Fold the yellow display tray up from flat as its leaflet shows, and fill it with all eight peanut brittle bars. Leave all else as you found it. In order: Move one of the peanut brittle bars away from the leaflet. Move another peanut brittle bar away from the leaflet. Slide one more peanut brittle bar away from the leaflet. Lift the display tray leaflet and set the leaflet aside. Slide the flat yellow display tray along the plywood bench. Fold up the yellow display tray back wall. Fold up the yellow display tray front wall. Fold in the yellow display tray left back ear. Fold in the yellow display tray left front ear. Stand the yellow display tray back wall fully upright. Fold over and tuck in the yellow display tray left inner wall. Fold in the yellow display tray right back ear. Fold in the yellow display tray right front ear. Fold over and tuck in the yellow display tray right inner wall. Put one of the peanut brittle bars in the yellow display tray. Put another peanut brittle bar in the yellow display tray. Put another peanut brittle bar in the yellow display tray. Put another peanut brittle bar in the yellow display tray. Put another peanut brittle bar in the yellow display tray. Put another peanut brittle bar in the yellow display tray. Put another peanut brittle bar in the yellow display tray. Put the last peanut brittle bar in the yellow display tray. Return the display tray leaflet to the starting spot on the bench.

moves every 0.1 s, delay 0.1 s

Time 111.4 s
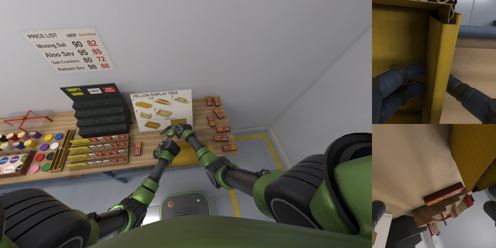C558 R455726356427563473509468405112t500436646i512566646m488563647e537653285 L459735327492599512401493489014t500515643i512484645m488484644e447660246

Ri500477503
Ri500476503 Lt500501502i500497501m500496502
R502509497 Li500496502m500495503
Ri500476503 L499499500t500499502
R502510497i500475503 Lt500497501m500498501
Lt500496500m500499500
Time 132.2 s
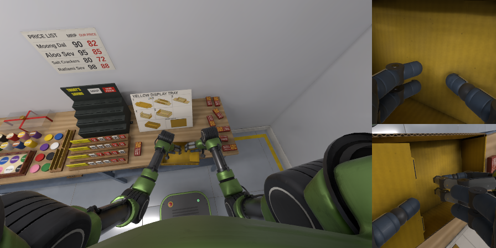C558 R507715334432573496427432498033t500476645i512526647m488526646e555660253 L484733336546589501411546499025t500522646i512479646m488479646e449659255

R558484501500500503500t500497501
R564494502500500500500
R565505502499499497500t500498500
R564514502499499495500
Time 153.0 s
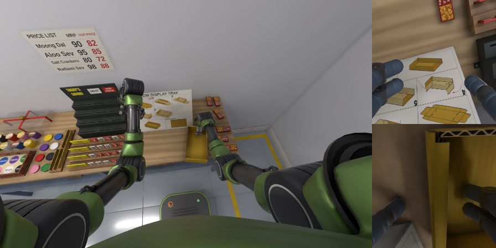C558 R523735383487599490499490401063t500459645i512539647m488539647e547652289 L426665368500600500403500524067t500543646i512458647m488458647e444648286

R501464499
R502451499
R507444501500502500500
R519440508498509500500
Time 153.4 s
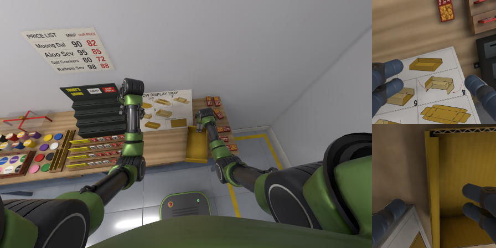C558 R523723383487599490499490400063t500459645i512539647m488539647e547654287 L426665368500600500403500524067t500543646i512458647m488458647e444648286

R532439518496519499500
R544443528494532499500
R551449535493542499500
R555453538495548499500
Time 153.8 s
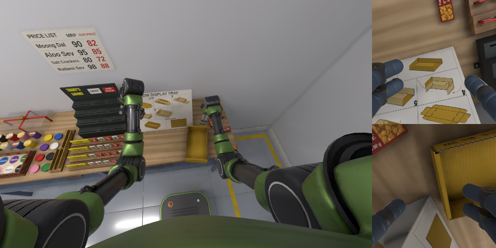C558 R534704390485598489475486404063t500459645i512539647m488539647e549652291 L426665368500600500403500524067t500543646i512458647m488458647e444648286

R556454538497551498500
R556454537500551497500
R555453535502551496500
R554453534505551495500
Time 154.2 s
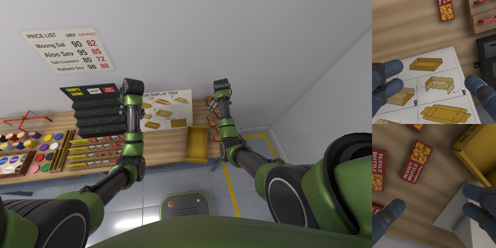C558 R552689402482598496427484434063t500459645i512539647m488539647e552644305 L426665368500600500403500524067t500543646i512458647m488458647e444648285

R553453533508551494500
R553453532510550493500
R551454529512548492500
R545458525512542492500
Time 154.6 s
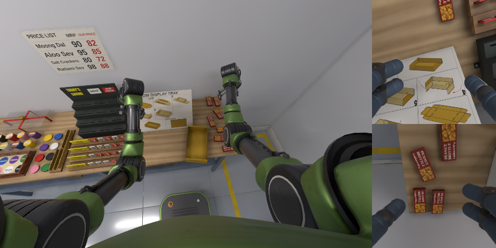C558 R570674414491599513401493484063t500459645i512539647m488539647e555634317 L426665368500600500403500524067t500543646i512458647m488458647e444648285

R536465519511533493500
R522477511508520495500
R511488505504510497500
hold
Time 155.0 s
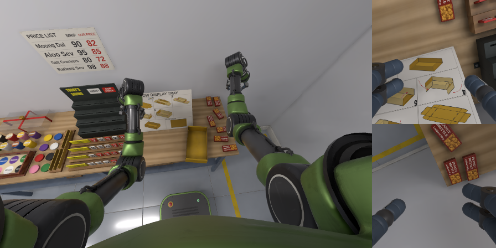C558 R581664421504597524402499518063t500459645i512539647m488539647e557626325 L426665367500600500403500524067t500543646i512458647m488458647e444648285

hold
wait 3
R499499498
R498499498
hold
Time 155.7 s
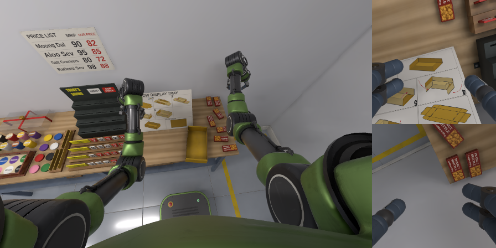C558 R582663421505597525402500521063t500459645i512539647m488539647e558626326 L426665368500600500403500524067t500543646i512458647m488458647e444648285

hold
hold
hold
B502495506
B506484519
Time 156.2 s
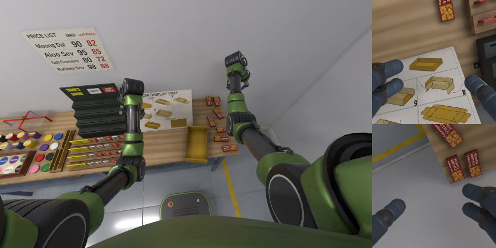C558 R581663421505597525402500521063t500459645i512539647m488539647e557626325 L426665368500600500403500524067t500543646i512458647m488458647e444648285

B511470536
B516458549
B519451556
B520450558
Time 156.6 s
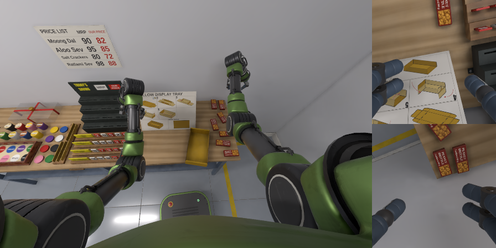C558 R583662422506596526402500521063t500459645i512539647m488539647e560626327 L427666368500600500403500524067t500543646i512458647m488458647e447648287

B519454554
B515462545
B510474532
B505488516
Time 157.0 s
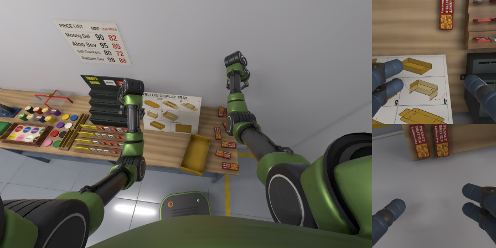C558 R580664421505597525402500521063t500459645i512539647m488539647e555626325 L425665367499600500403499524067t500543646i512458647m488458647e442648284

hold
R498497496
hold
hold
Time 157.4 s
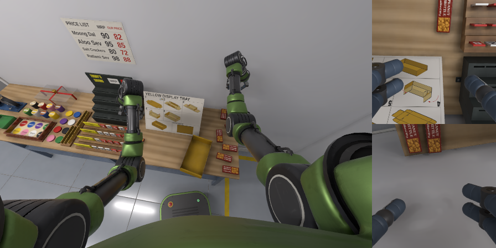C558 R581663421506597525402500521063t500459645i512539647m488539647e557626324 L425665367500600500403500524067t500543646i512458647m488458647e443648284

hold
hold
hold
hold
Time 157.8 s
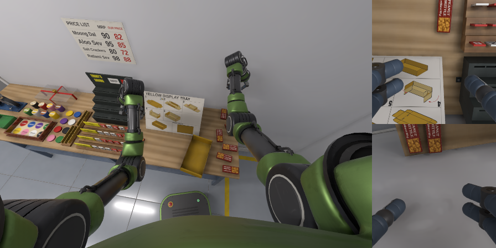C558 R581663421505597525402500521063t500459645i512539647m488539647e557626325 L426665368500600500403500524067t500543646i512458647m488458647e444648285

hold
R499499498 L499500498
R500503499e500501502 L500504499e500503502
R500510499e500508502 L500510500e500509502
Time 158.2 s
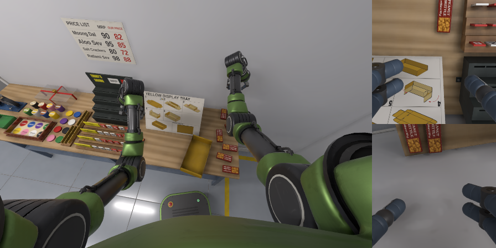C558 R582663421506597525402500521063t500459645i512539647m488539647e558626326 L426665368500600500403500524067t500543646i512458647m488458647e444648285

R500517499e500516502 L500517499e500517502
R500524499e500522502 L500524499e500523502
R499530499e500525501 L499530499e500527500
R499532498e500526501 L499533499e500528500
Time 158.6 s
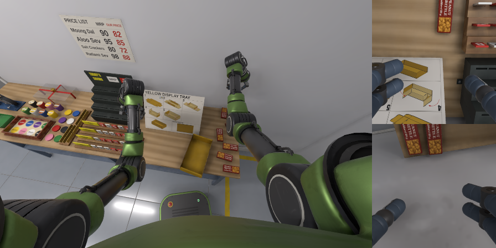C558 R582663421505597525402500521063t500459645i512539647m488539647e557626325 L426666368500600500403500524067t500543646i512458647m488458647e444648285

R499530498e500526501 L499531498e500527500
R500528498e500525502 L500528498e500527501
R500526499e500525502 L500527498e500526502
R500525499e500525502 L500525499e500526503
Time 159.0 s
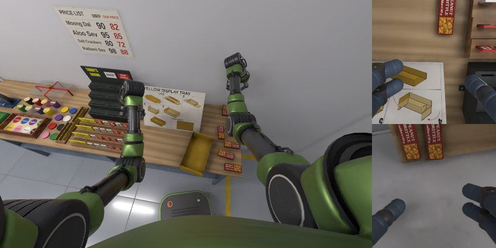C558 R582665421505597525402500521063t500459645i512539647m488539647e557626325 L426667368500600500403500524067t500543646i512458647m488458647e444648285

R500525499e500525502 L500525499e500526503
R500525499e500525502 L500526499e500526502
R500526498e500525502 L500526499e500526502
R499525498e500525502 L500526499e500526502
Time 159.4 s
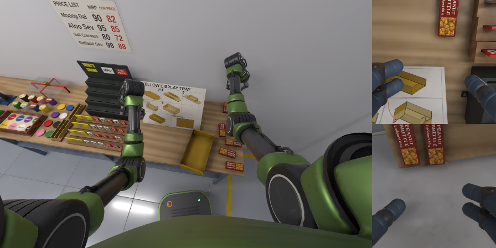C558 R582665421505597525402500521063t500459645i512539647m488539647e557626325 L426667368500600500403500524067t500543646i512458647m488458647e444648285

R499526498e500525502 L499527499e500526502
R499526499e500525502 L499527499e500526502
R500526499e500525502 L499527499e500526502
R500525499e500525502 L500526499e500526502
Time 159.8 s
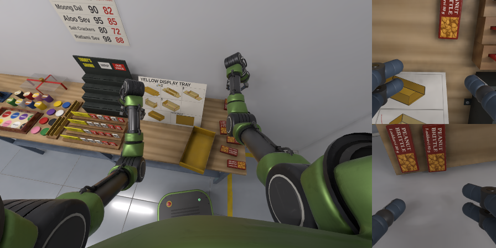C558 R582665421505597525402500521063t500459645i512539647m488539647e557626325 L426667368500600500403500524067t500543646i512458647m488458647e444648285

R500524499e500525502 L500524498e500526502
R500520498e500524503 L500520498e500525504
R500514498e500517503 L500514499e500518504
hold
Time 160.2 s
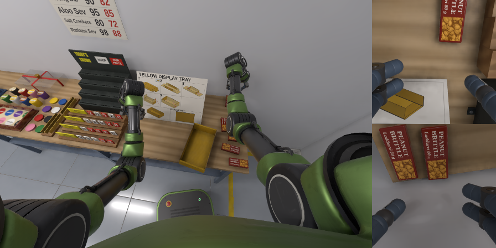C558 R582664421505597525402500521063t500459645i512539647m488539647e557627326 L426667368500600500403500524067t500543646i512458647m488458647e444649285

hold
hold
R495508498500499500500 L493499488
R491518497 L485498478500499500500
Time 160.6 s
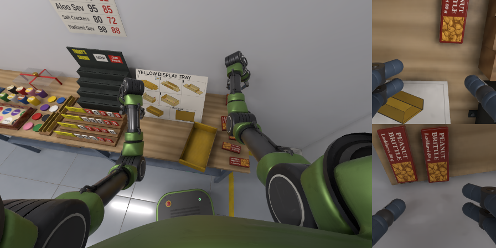C558 R582663421505597525402500521063t500459645i512539647m488539647e557626326 L426665368500600500403500524067t500543646i512458647m488458647e444648286

R490530497 L475502464500498500500
R493536498501499500500 L469509456500497500500
R496538498 L473522460
R498534498 L480532471500498500500
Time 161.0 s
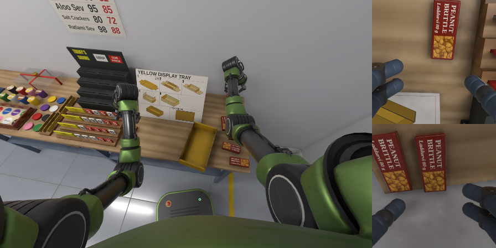C558 R579671421505597525402500520063t500459645i512539647m488539647e556628324 L419666358500600500402500522067t500543646i512458647m488458647e442651278

R499523498 L489538484
R500512499 L496538493
L499527497
R500500499500500500500
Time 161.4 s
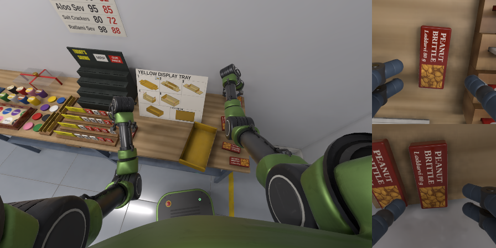C558 R579680421505597526402500520063t500459645i512539647m488539647e556629323 L414677352500600500402500521067t500543646i512458647m488458647e441655268

hold
hold
hold
hold
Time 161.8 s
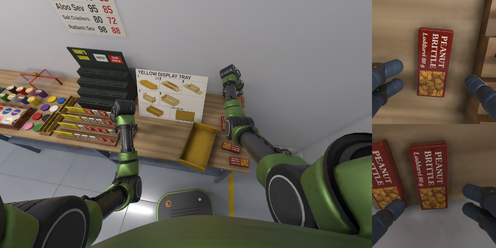C558 R579680421505597526402500520063t500459645i512539647m488539647e556629323 L414681351500600500402500520067t500543646i512458647m488458647e441656267

hold
hold
R501499500
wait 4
R499513498t500505500i500495500m500495500 L500513500t500495500i500505500m500505500
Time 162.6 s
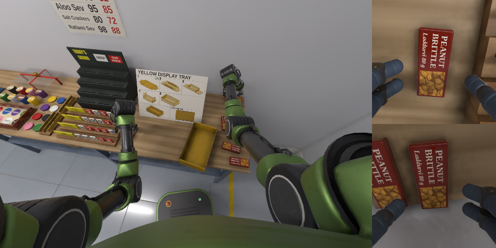C558 R579680421505597526402500520063t500459645i512539647m488539647e556628324 L414681351500600500402500520067t500543646i512458647m488458647e441656267

R499526498 L501526501
R499531498t500505500i500495500m500495500 L501532501t500495500i500505500m500505500
R500526499t500505500i500495500m500495500 L501527500t500495500i500505500m500505500
R501516499t500505500i500495500m500495500 L500517499t500495500i500505500m500505500
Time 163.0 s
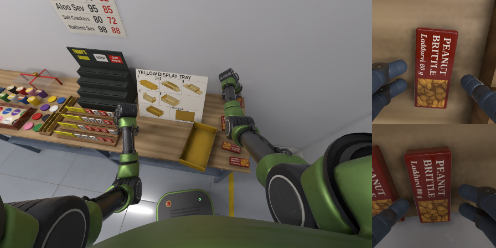C558 R579688421505597525402500520053t500464645i512534647m488534647e556628324 L415689352500600500402500520057t500538646i512463647m488463647e442656265

R502508498t500505500i500495500m500495500 Lt500495500i500505500m500505500
Rt500505500i500495500m500495500 Lt500495500i500505500m500505500
Rt500505500i500495500m500495500 Lt500495500i500505500m500505500
Rt500501500i500495500m500499500 L500500500t500495500i500505500m500505500
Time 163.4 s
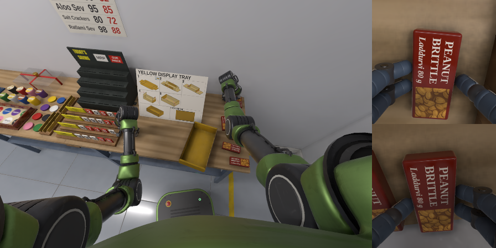C558 R579691421505596526402500520044t500469646i512531647m488530647e557628324 L415692352500600500402500520047t500533646i512468647m488468647e442657264

Ri500495500 Lt500495500i500505500m500505500
Rt500504499i500497499m500497499 Lt500498500i500502500m500502500
Rt500509498i500494499m500493499 Lt500493498i500505499m500505499
Rt500514496i500490498m500489497 Lt500488496i500509497m500509497
R501499498t500514496i500489498m500488497 L500497499t500486496i500510497m500510497
R501486498 L500483499t500486496i500511497m500511497
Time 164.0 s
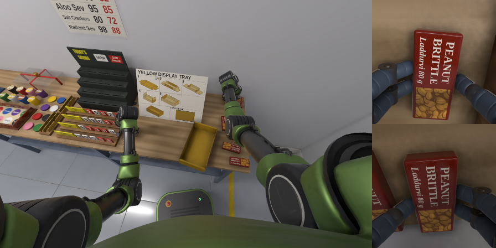C558 R579691421505597526402499520041t500471645i512530646m488529647e557628324 L415692352500600500402500520040t500529646i512471647m488471647e442657265

R501471498t500512497 L500467499
R500456499 L501451499
R499448499 L503444497500501500500
R499447499 L514445493500507500500
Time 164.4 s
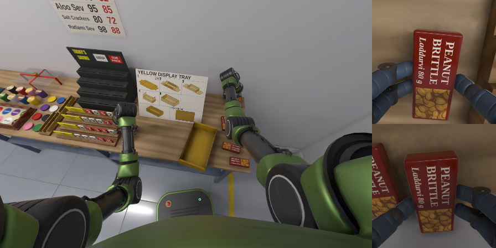C558 R580684421505597526402500520040t500472645i512529646m488529647e557629323 L415683352500600500402500520039t500528645i512471646m488472646e441656266

R500452499 L528451488500514500500
R500467499 L547465482499523500500
L561477477499530500500
R500493498 L569487474499534500500
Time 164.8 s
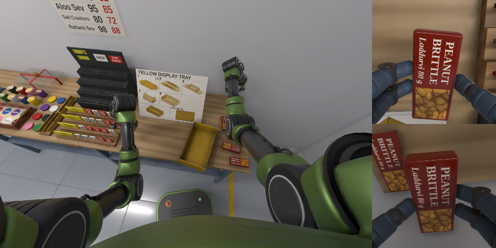C558 R580670421505596526402500520040t500472645i512529646m488529647e557627324 L420668350500600501404500530039t500528645i512471646m488472646e443655268

L572491473500536499500
L573494473500536499500
L573496472500537499500
L573498472500537499500
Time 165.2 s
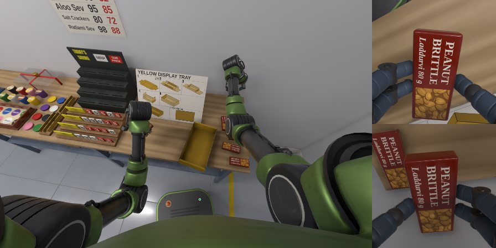C558 R579667421505597526402500520040t500472645i512529646m488529647e556627325 L446663341499600500426500567039t500528645i512471646m488472646e448658259

L574500473500537499500
L574502473500537499500
L574505473500537499500
L574507473500537499500
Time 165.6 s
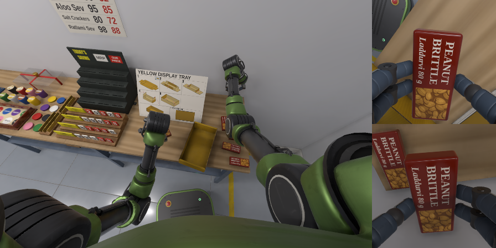C558 R579667421505597526402500520040t500472645i512529646m488529647e556627325 L471663332499600500460500592039t500528645i512471646m488472646e450659252

L574509473500536499500
L573511472499536499500
L572512473499535499500
L564511476500532499500
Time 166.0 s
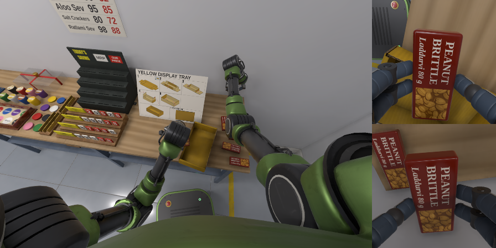C558 R579667421505597526402500520040t500472645i512529646m488529647e556627325 L495666324499600500501500600039t500528645i512471646m488472646e452659249

L553510480500526499500
L534506487500517499500
hold
hold
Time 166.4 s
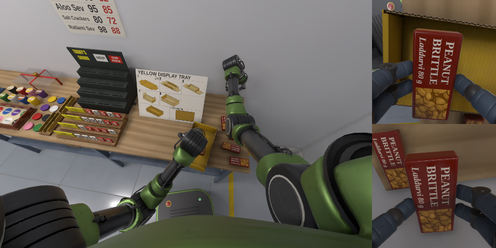C558 R579667421505597526402500520040t500472645i512529646m488529647e556627325 L513669317499600500532500595039t500528645i512471646m488472646e455659249

hold
L499500499500500499500
hold
L500506500
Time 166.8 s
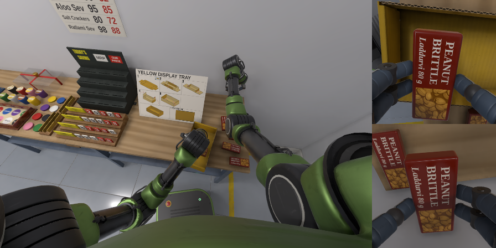C558 R579667421505597526402500520040t500472645i512529646m488529647e556627325 L515669317500600500535500594039t500528645i512471646m488472646e456659249

L500517501
L500529502
L500537502
L500538500
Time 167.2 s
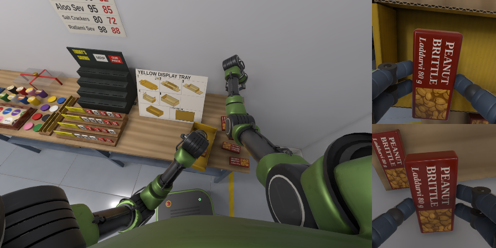C558 R579667421505597526402500520040t500472645i512529646m488529647e556627325 L515674317500600500535500594039t500528645i512471646m488472646e454659248

L499535499
L499529499
L499524499
L499517499
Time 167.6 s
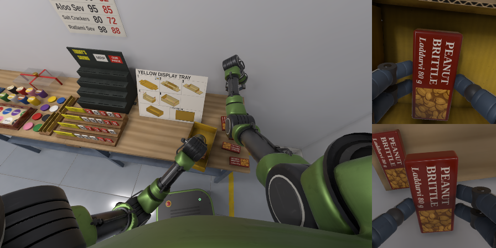C558 R579667421505597526402500520040t500472645i512529646m488529647e556627325 L515686318500600500535500594039t500528645i512471646m488472646e450660245

hold
hold
hold
hold
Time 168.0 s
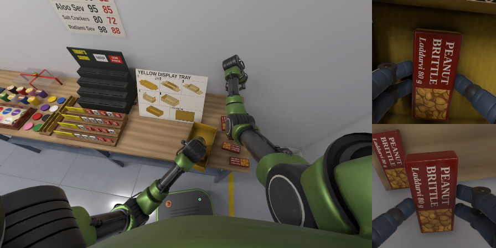C558 R579667421505597526402500520040t500472645i512529646m488529647e556627325 L515691318500600500535500594039t500528645i512471646m488472646e449660244

R492496487500494500500 L500500499t500490498i500509498m500509498
R483494473500488500500 L500499499t500497499i500503499m500503499
R471492456500480500500 L500487499t500501500i500499500m500499500
R464490445500475500500 L499471498t500502500i500498500m500498500
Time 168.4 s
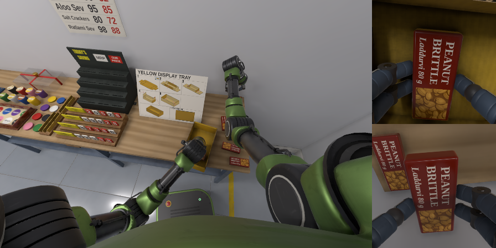C558 R578667419504597526401500517040t500472645i512529646m488529647e556631321 L515691318500600500535500594040t500529645i512471646m488472646e449660243

R460490438500472500500 L499456498t500503500i500497500m500497500
R458491435500470499500 L499449499t500504500i500496500m500496500
R458494435500470500500 L498445500500499500500t500510500i500490500m500490500
R457495435499469500500 L494446503499498500500
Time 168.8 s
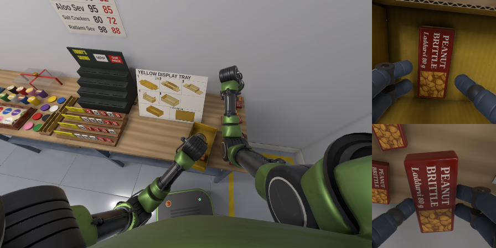C558 R565664400496596526401500484040t500472645i512529646m488529647e552646304 L515679318500600500535499594047t500532645i512468647m488468646e452660247

R458497435499469500500 L481453513500494500500i500494500m500494500
R457499435500469500500 L467462525500489500500
R457502435500470500500 L455470534500485501500
R457504435500470500500 L451475536500483501500
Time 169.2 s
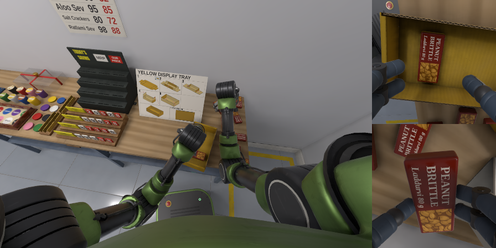C558 R551663378488597523413500451040t500472645i512529646m488529647e550655284 L510663322501600500529500596063t500541645i512460647m488460646e457658253

R457507435499470500500 L456479533500485501500
R457509436499470500500 L464484526500488500500
R457510436499470501500 L477489516
R458511438500470501500 L488494507500496500500
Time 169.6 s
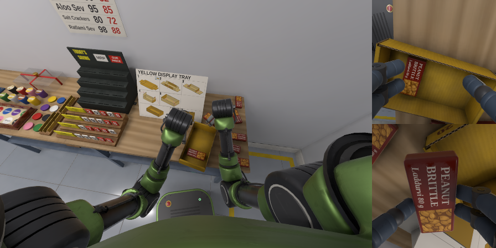C558 R537665357481597517434501425040t500472645i512529646m488529647e552660264 L496656333500600500512500599063t500541645i512460647m488460646e459657261

R463510444500473501500 L496497502
R470509454500478501500
R481506470499486501500
R490504485
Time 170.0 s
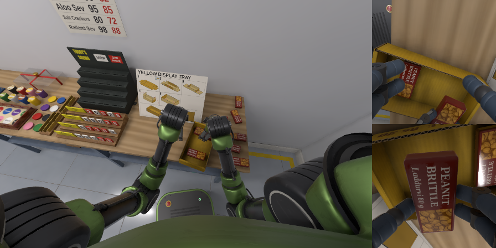C558 R525668338477597511460501408040t500472645i512529646m488529647e557660247 L493654336501600500508500600063t500541645i512460647m488460646e458656263

R496501495
hold
hold
hold
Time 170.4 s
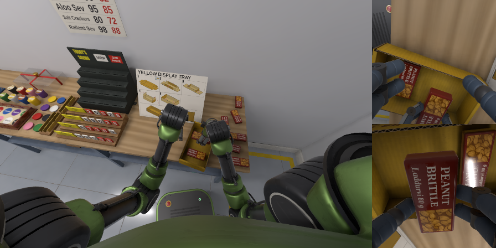C558 R522670335476597509466500406040t500472645i512529646m488529647e558660244 L493654336500600500508500600063t500541645i512460647m488460646e458656263

R500514499
R500528500
R500541499
R500544499
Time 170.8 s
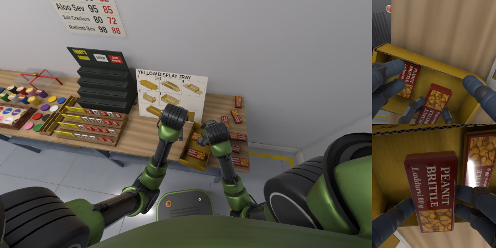C558 R522673335475597508466500406040t500472645i512529646m488529647e559659243 L493654336500600500508500600063t500541645i512460647m488460646e458656263

R500539499
R500531498
R498521494
R496513489
